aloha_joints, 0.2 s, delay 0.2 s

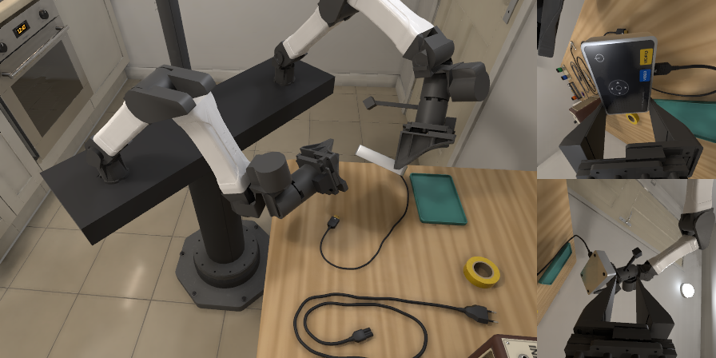R joints 22 47 107 -79 27 76, 451 39 168, 9 99 12, -46 -7 88, 34. L joints 5 43 66 42 56 35, 563 138 131, 34 -59 -73, -23 70 -67, 70. Camera 780 -448 681, -51 47 -72, 69 72 -2
[0.090, 0.759, 1.156, 0.737, 0.977, 0.609, 0.93, 0.378, 0.817, 1.862, -1.370, 0.478, 1.332, 0.45]

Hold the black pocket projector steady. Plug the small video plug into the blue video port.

[0.140, 0.795, 1.057, 0.847, 1.095, 0.369, 0.79, 0.378, 0.817, 1.862, -1.370, 0.478, 1.331, 0.45]
